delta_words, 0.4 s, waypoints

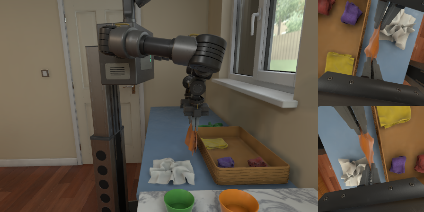R 167 316 893, 0 99 14, 100 0 0, 4. L 167 316 994, 0 96 -26, -100 0 -1, 4. Base. Camera 1299, 0 22 98, 100 2 0

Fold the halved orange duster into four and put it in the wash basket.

R down 12 close 4 L down 11 open 2 B500500500
